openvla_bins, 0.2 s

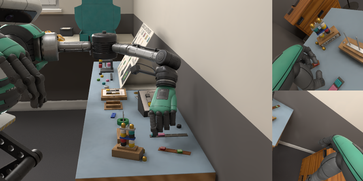R -232 11 618, 0 96 29, 98 5 -17, 96, tips 15 -12 123, 21 106 124, 4 106 125, -13 107 122, -28 104 102. L 66 126 991, 4 94 34, 25 -34 91, 10, tips 18 -29 106, 18 -64 108, 6 -43 74, -10 -40 66, -21 -39 60. Base. Camera 1249, 0 -96 -30

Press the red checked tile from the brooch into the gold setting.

128 128 128 128 128 128 255 128 128 128 128 128 128 128 128 128 128 128 128 128 128 128 136 142 113 129 131 133 24 128 128 128 128 128 128 128 128 128 128 128 128 128 128 128 128 128 128
